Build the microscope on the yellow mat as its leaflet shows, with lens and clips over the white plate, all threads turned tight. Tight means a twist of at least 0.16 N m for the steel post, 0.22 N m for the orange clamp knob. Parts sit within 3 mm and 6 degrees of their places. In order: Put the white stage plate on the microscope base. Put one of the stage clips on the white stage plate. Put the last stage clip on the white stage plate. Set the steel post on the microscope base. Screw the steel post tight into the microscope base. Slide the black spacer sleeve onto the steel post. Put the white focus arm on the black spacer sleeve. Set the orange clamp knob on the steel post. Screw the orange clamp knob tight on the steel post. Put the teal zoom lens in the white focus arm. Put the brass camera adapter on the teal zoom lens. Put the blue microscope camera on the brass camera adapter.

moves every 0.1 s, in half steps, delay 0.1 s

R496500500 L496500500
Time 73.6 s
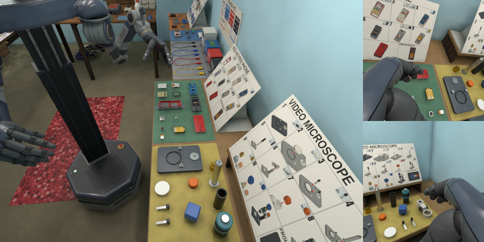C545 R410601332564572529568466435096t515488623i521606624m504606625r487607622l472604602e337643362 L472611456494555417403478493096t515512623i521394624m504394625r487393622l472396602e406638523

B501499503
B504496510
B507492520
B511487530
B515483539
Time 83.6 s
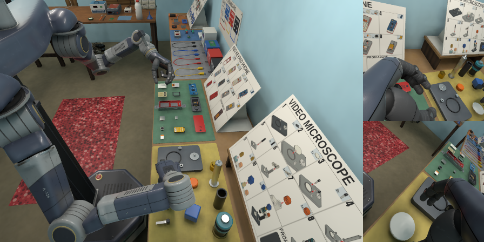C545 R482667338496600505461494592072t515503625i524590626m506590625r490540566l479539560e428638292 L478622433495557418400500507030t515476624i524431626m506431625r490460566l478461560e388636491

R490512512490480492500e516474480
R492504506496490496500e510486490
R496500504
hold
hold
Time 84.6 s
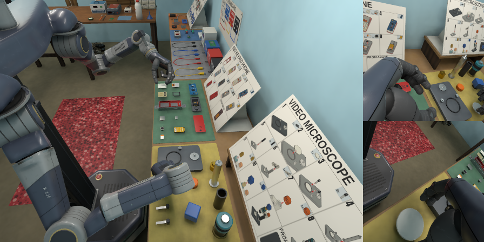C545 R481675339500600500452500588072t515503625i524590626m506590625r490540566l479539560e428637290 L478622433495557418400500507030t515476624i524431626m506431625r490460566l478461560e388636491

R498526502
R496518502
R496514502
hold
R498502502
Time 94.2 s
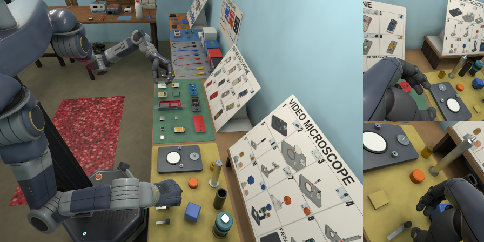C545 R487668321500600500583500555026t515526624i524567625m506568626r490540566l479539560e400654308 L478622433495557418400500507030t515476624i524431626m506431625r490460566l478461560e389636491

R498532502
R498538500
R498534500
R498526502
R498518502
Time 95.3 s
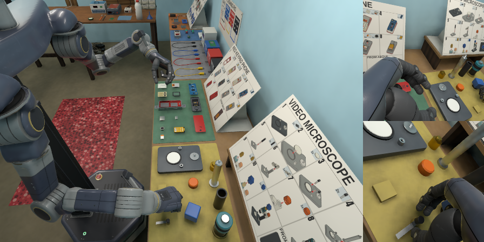C545 R487678321500600500583500555025t515527624i524567625m506567626r490540566l479539560e397656316 L478622433495557418400500507030t515476624i524431626m506431625r490460566l478461560e389636491

Rt500505500i500495500m500494500
Rt500505500i500495500m500494500
Rt500504500i500495500m500494500
Rt500504500i500495500m500494500
Rt500505500i500494500m500494500
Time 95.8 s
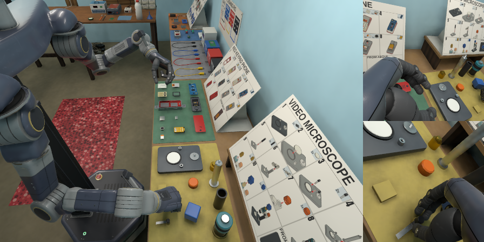C545 R487678321500600500583500555008t515534625i524558626m506557626r490540566l479539560e397656316 L478622433495557418400500507030t515476624i524431626m506431625r490460566l478461560e389636491

Rt500505500i500494500m500494500
Rt499500500i500494500m500499499
Rt500505498i499498499m500497498
Rt500508497i499498498m500496497r500500497l500500498
Rt501508498i499500499m500497499
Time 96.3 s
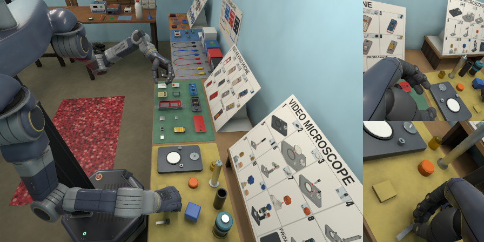C545 R487678321500600500583500555005t515535625i524555626m506555626r490540566l479539559e397656316 L478622433495557418400500507030t515476624i524431626m506431625r490460566l478461560e389636491

Rt501506499l500500497
Rt500505499i499498499r500501497
Ri499497499l500501498
hold
hold
R496490502
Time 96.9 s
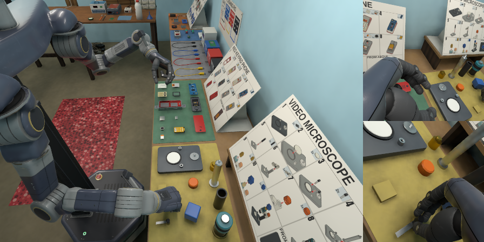C545 R487678321500600500583500555005t516535625i524556626m506555626r490541561l478540556e397656316 L478622433495557418400500507030t515476624i524431626m506431625r490460566l478461560e389636491

R496480502
R498474502t500505498r500501499l501500499
R498470504500498498500
R500466520500492500500
R503466542500482500500r500500499
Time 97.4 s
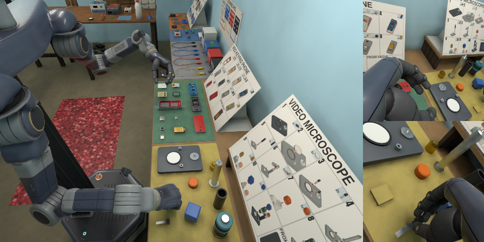C545 R487671321500600500583500556005t516535624i524556626m506555626r490542560l479541555e400655311 L478622433495557418400500507030t515476624i524431626m506431625r490460566l478461560e389636491

R511480572500470500500e539480453
R514494596500458500500t500506499m500496498l500500499e551476455
R516500604500454500500e563474463
R516500606502454500500e572474473
R516500606502454498500e580472481
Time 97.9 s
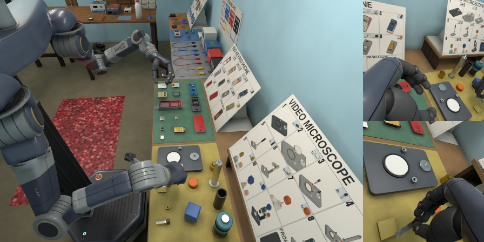C545 R491668344500600499559501581005t516535625i524556626m507555626r490541560l478541554e414649301 L478622433495557418400500507030t515476624i524431626m506431625r490460566l478461560e388636491

R514500606500452498500
R514500606500452500500
R516500606502454500500
R516500598502458498500
R513500586502462498500
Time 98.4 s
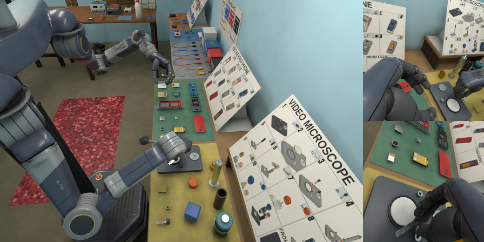C545 R497668375500600499515501599005t516535625i524556626m507555626r490541560l478541554e438639304 L478622433495557418400500507030t515476624i524431626m506431625r490460566l478461560e388636491

R507500562502472498500
R503500538502484498500
R502500518
hold
R498500502500500500500
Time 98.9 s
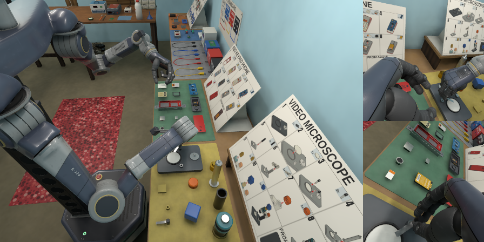C545 R498668384500600500500500600005t516535625i524556626m507555626r490541560l478541554e446636309 L478622433495557418400500507030t515476624i524431626m506431625r490460566l478461560e388636491

hold
hold
R498508500500494500500
R498516498500488500500
R498518498
R496518500500496500500
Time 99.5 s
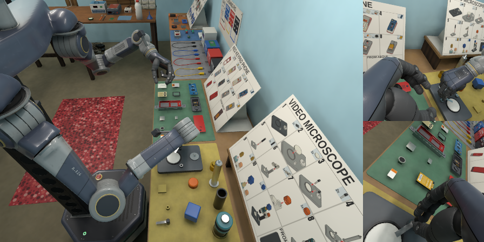C545 R498671384500600500495500600005t516535625i524556626m507555626r490541560l478541554e446636310 L478622433495557418400500507030t515476624i524431626m506431625r490460566l478461560e388636491

R496518500
R496514502e502496498
R498508502
hold
hold
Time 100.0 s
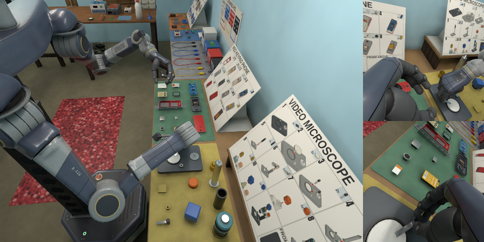C545 R498673384500600500494500600005t516535625i524556626m507555626r490541560l478541554e445636309 L478622433495557418400501507030t515476624i524431626m506431625r490460566l478461560e388636491

Rt499505498i500498499m499498499
Rt500502500i500499500m500499500
Rt500499500i500501500m500501500
Rt500498500i500502500m501502500
Rt500497500i500504500m500504500
Rt500496500i500505500m500505500
Rt500493500i500509500m500510500r500500502l500500502
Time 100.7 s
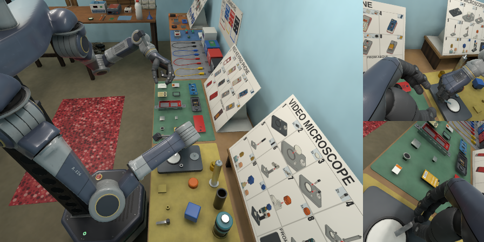C545 R498674384500600500494500600012t515532625i524560626m507559626r490541560l478541554e445636309 L478622433495557418400500507030t515476624i524431626m506431625r490460566l478461560e388636491

Rt500495500i500506500r500500503l500500503
Rr500500504
hold
Rr500500502l500500502
Rm499500500r500500502
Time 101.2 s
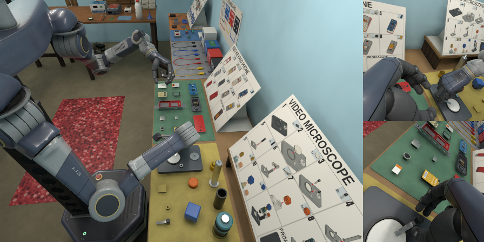C545 R498674384500600500494500600024t515527625i524566626m507567626r490541564l478540558e445636309 L478622433495557418400500507030t515476624i524431626m506431625r490460566l478461560e388636491

hold
Rl501499501
Rr500499501
hold
Rl500499501
R496498502
R496486502
R498472500t500499500i500502500m500501500
R498454492498502500500
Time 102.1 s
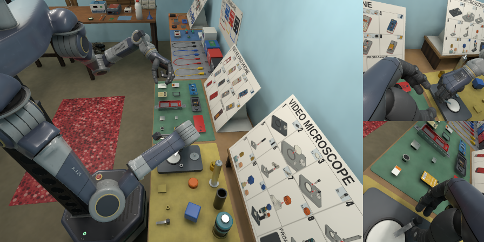C545 R498669384500600500494500600025t515527625i524567626m506567626r490540566l478539560e446635309 L478622433495557418400500507030t515476624i524431626m506431625r490460566l478461560e388636491

R494442480498506500500
R489462446500516500500
R486492410500524500500
R482506394500528500500e431528451
R480506392500530500500e429524457
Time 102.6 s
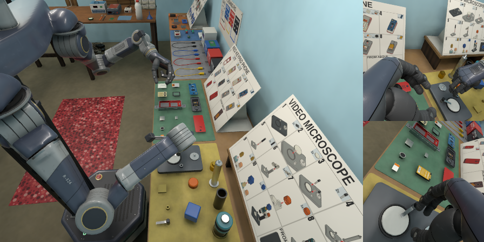C545 R495664363501600500514500599027t515526625i524568626m506568626r490540566l478539560e436638300 L478622433495557418400501507030t515476624i524431626m506431625r490460566l478461560e388636491

R482506394500528502500
R482506396500528502500
R484506396498528500500
R484506394498528500500
R482506392498528500500e448506487
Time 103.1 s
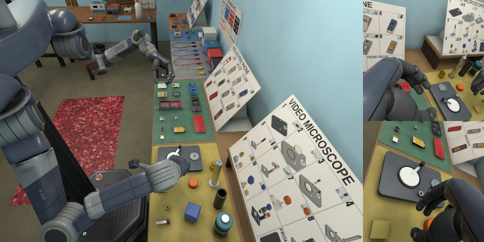C545 R492665336501600501538499593027t515526625i524568626m506568626r490540566l478539560e416645295 L478622433495557418400500507030t515476624i524431626m506431625r490460566l478461560e388636491

R482506396498528502500
R484506402500526502500
R486504412500524500500
R489502438498518500500
R493502464498510500500
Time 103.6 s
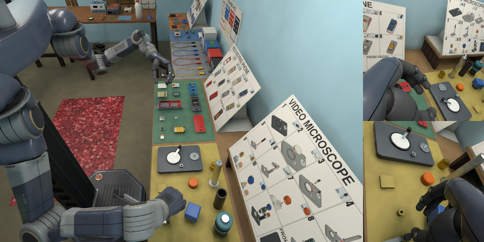C545 R488666310500600500559499581027t515526625i524568626m506568626r490540566l478539560e406646294 L478622433495557418400501507030t515476624i524431626m506431625r490460566l478461560e388636491

R496500484
R496500498
hold
hold
hold
hold
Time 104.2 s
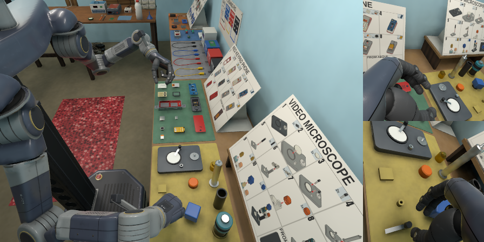C545 R488666308500600500559500581027t515526625i524568626m506568626r490540566l478539560e405646294 L478622433495557418400500507030t515476624i524431626m506431625r490460566l478461560e388636491

R498508502
R500520500
R500532500
R498538500
R498532502
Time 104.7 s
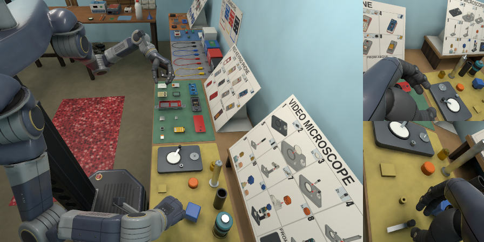C545 R488673308500600500559500581027t515526625i524568626m506568626r490540566l478539560e404648296 L478622433495557418400500507030t515476624i524431626m506431625r490460566l478461560e388636491

R498524502
R498518502e500498496
R496514502
hold
R498502502
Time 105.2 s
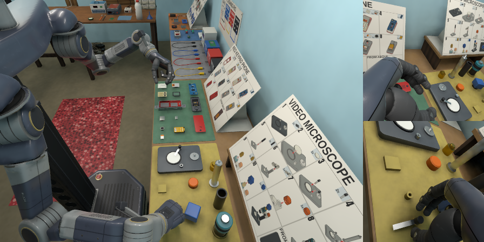C545 R488678308500600500559500581027t515526625i524568626m506568626r490540566l478539560e403649297 L478622433495557418400501507030t515476624i524431626m506431625r490460566l478461560e388636491

hold
Rt500507500i500493500m500494500
hold
Rt500507499i500493499m500494499
Rt500507499i500493499m500494499
Ri500494500m500494500
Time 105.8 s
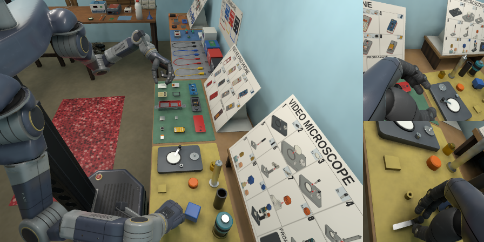C545 R488678308500600500559500581011t515534624i524560625m506561625r490540566l478539560e403649298 L478622433495557418400500507030t515476624i524431626m506431625r490460566l478461560e388636491

hold
Rt500499500i499500500m500495500
Rt500500499i499499500m500499500
Rt500505499i499496499m500498499r500500499l501501499
Rm500500499r500500497l501501498
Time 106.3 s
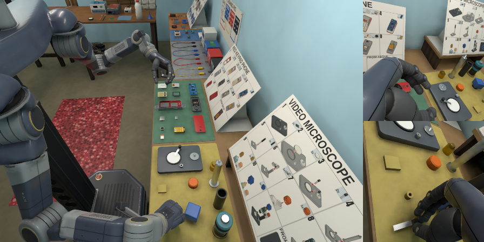C545 R488678308500600500559500581007t515534624i523557626m506556626r490540566l478539560e403649298 L478622433495557418400500507030t515476624i524431626m506431625r490460566l478461560e388636491

Rm500499499l501500497
Rr500500497l500500497
Rr500501498
Rr500501498l500501498
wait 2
R496490502
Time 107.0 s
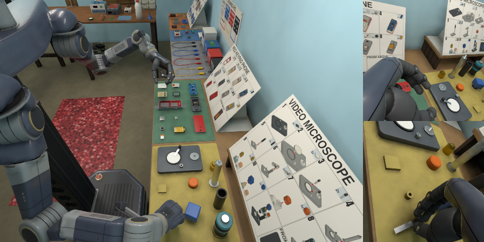C545 R488678308500600500559500581006t514535625i524556626m506556625r490541561l479540555e403649298 L478622433495557418400500507030t515476624i524431626m506431625r490460566l478461560e388636491

R496478502
R498470502t502505498m500498499r500500499
R498468506500502500500
R502466524500512500500l500500499
R507468546500524500500r500501499
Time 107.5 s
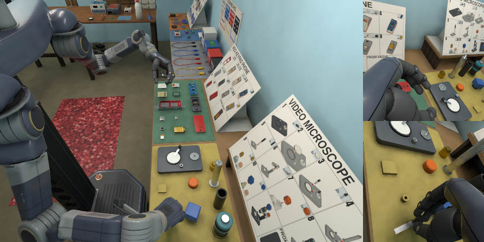C545 R488671309500600500561500579005t515536624i524556626m506556625r490541561l479540555e404648296 L478622433495557418400500507030t515476624i524431626m506431625r490460566l478461560e388636491

R513482574500538500500
R518494598500550502500t501505499
R520500608500554500500t501506499
R518500608500556498500e509516544
R518500606500556498500
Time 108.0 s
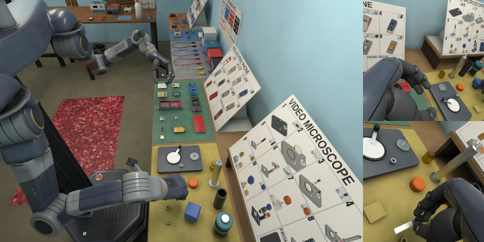C545 R493668332500600500588500548005t515536624i524557626m506556625r490542560l478540554e405654309 L478622433495557418400500507030t515476624i524431626m506431625r490460566l478461560e388636491

R518500604500556500500
R518500600500552500500 L498500502
R516500588500546498500
R511498564500534498500
R505498540500522498500
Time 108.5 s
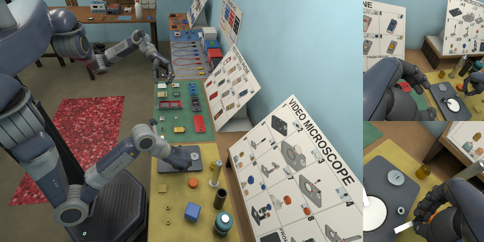C545 R498668358500600500600500503005t515536624i524557626m506556625r490542560l478540554e419652314 L479622433495557418400500507030t515476624i524431626m506431625r490460566l478461560e389636491

R502500518
R500500506500504500500
hold
hold
R496504502502506498500
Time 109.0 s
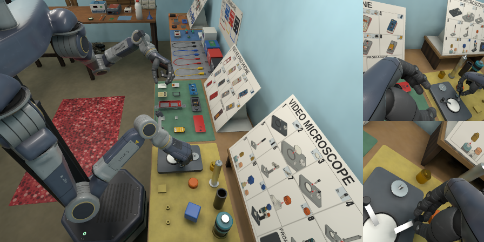C545 R499668361500600500600500495005t515536624i524557626m506556625r490542560l478540554e421652315 L478622433495558418400501507030t515476624i524431626m506431625r490460566l478461560e389636491

R496508500504514498500i499495498m500499500r500500499
R496512500506518498500
R496514500506518498500
R496516502504512498500
R498516502500506498500
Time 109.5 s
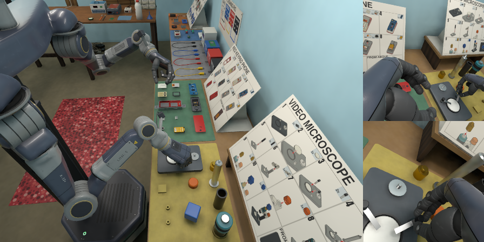C545 R499671361502600505598499481005t515536624i524556626m506556625r490542559l478540554e418654317 L478622433495557418400500507030t515476624i524431626m506431625r490460566l478461560e389636491

R498516502
R498514502
R498508502
hold
hold
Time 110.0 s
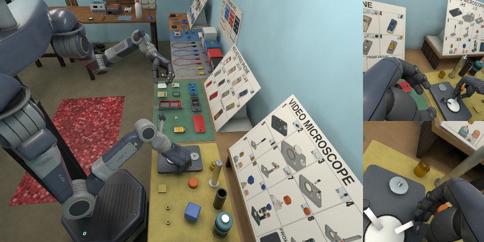C545 R499674361503600504598498480005t515536624i524557626m506556625r490542559l478540554e416654318 L478622433495557418400500507030t515476624i524431626m506431625r490460566l478461560e389636491

Rt501503499i500498499
Rt500499500i500499500m500499500
Rt500498500i500502500m500502500
Rt500497500i500503500m500503500
Rt500496500i500504500m500505500
Rt500493500i500508500m500508500r500500502l500500501
Ri499507500m500508500r500499504l500500502
Rr500499505
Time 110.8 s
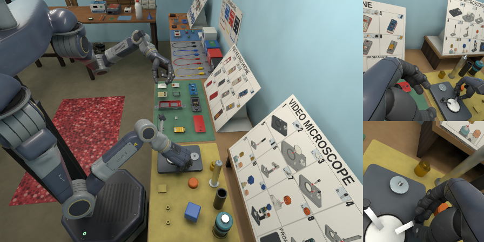C545 R499674361503600504598498480020t514529624i524564626m506564625r490541561l478540555e416654318 L478622433495557418400500507030t515476624i524431626m506431625r490460566l478461560e389636491

Rm500502500r500499505l500500502
Rr500500502l500500502
Rr500500502
Rl500500502
Rl501499502
hold
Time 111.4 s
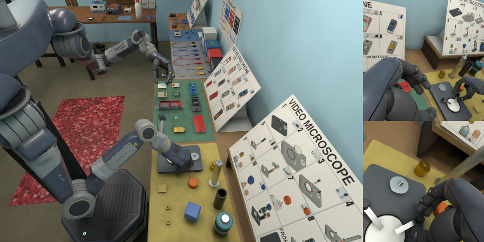C545 R499674361503600504598498480024t514527624i523566626m506566625r490541566l479539559e416654318 L478622433495557418400500507030t515476624i524431626m506431625r490460566l478461560e389636491

hold
R498488500e514494490
R498472500t501496500i500504500m500504500e524490486
R498450498t501489500i500511500m500511500e536484485
R504432496500494500500e550478481
R528422486500480500500t500493500e567466469
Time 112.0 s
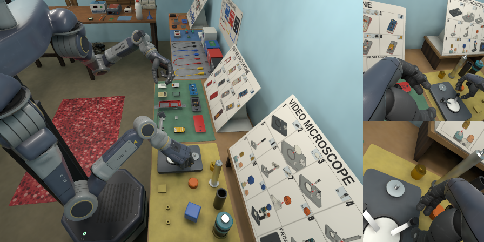C545 R500664360503600504598498482041t515519625i523575626m506575625r490540566l479539559e423651315 L478622433495557418400501507030t515476624i524431626m506431625r490460566l478461560e389636491

R550420477498466502500
R561422469496458502500
R563420469496456500500
R563420471498458500500
R562424473498458500500
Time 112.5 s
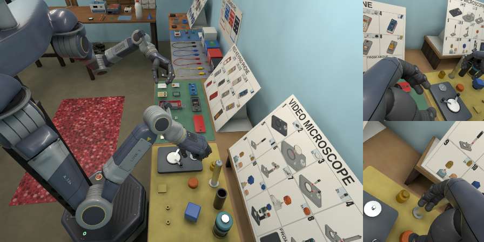C545 R516642352500600502598499519046t515516625i523577626m506577625r490540566l479539559e442636305 L479622433495557418400500507030t515476624i524431626m506431625r490460566l478461560e389636491

R565448471498458500500
R565476469498462500500
R548496477500474498500
R528504486500484498500
R512506496
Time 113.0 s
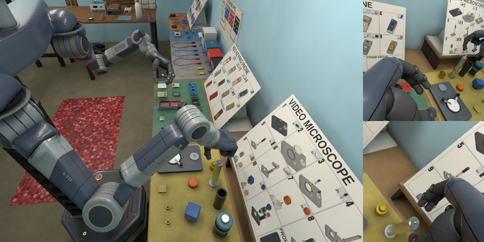C545 R531635345500600500588500547046t515516625i523577626m506577625r490540566l479539559e451625301 L479622433495557418400500507030t515476624i524431626m506431625r490460566l478461560e388636491

hold
R496500502
hold
hold
hold
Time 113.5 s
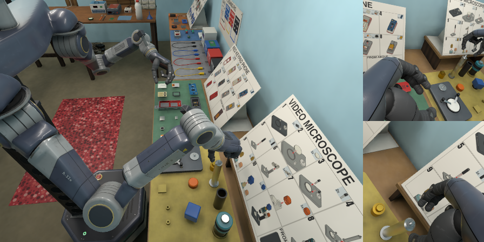C545 R532636345500600500588500548046t515516625i523577626m506577625r490540566l479539559e451625301 L478622433495557418400500507030t515476624i524431626m506431625r490460566l478461560e388636491

R498512502e498498496
R498524502
R498538500
R498546500
R498542502
